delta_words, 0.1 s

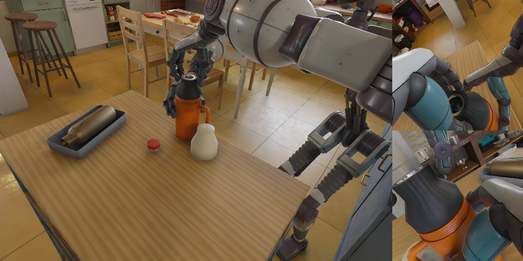R -4 467 755, 26 50 -83, -95 0 -30, 84, tips 22 7 153, 30 110 155, 6 113 155. L -4 339 753, 1 100 -1, 84 -1 -54, 61, tips 22 -17 153, 34 -98 155, 9 -99 155. Base. Camera 581, 3 60 80, 100 -5 0

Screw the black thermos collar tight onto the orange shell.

R right 0 close 15t502539495i500475499m500485499 L left 1 away 1 ccw 20 open 1t500500500i500501500m500500500 B500500500
